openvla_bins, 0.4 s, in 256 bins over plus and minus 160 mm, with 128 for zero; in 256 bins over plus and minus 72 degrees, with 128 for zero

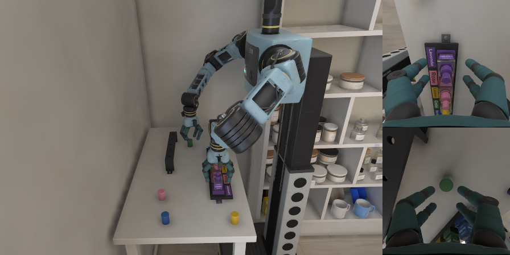R 2 56 1373, 4 89 46, 86 -27 44, 40, tips 18 -28 131, 19 28 131, -19 28 131, -19 -28 131. L 108 197 1034, 4 89 46, -100 3 3, 69, tips 19 43 131, 19 -42 131, -19 -43 131, -19 43 131. Base. Camera 741, -4 -89 -46

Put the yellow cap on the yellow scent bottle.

128 128 128 128 128 128 92 128 128 128 128 128 128 128 128 128 128 128 128 137 123 88 128 128 128 109 128 118 128 128 137 128 128 138 128 128 118 128 128 128 128
